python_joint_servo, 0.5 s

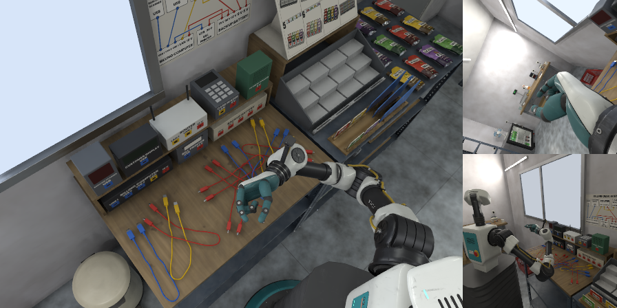R joints 7 48 119 -50 48 -146, 359 -124 1200, -29 94 16, 95 30 -5, 11, tips 15 28 124, 16 65 125, 6 43 75, -10 40 66, -21 39 60. Torso joints 332. Base. Camera 346 167 1967, 13 -49 -86, -94 -34 5
arm.servo_j([0.124, 0.843, 2.079, -0.872, 0.844, -2.546])
arm.gripper.move(0.011)
arm.move_thumb(0.015, 0.028, 0.124)
arm.move_index(0.016, 0.065, 0.125)
arm.move_middle(0.006, 0.043, 0.075)
arm.move_ring(-0.010, 0.040, 0.066)
arm.move_little(-0.021, 0.039, 0.060)
torso.move(0.332)
base.move(0.000, 0.000, 0.000)

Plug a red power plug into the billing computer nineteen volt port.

arm.servo_j([0.008, 0.758, 2.023, -0.543, 0.596, -2.566])
arm.gripper.move(0.013)
arm.move_thumb(0.015, 0.027, 0.125)
arm.move_index(0.016, 0.066, 0.125)
arm.move_ring(-0.010, 0.040, 0.067)
base.move(0.000, 0.000, 0.001)
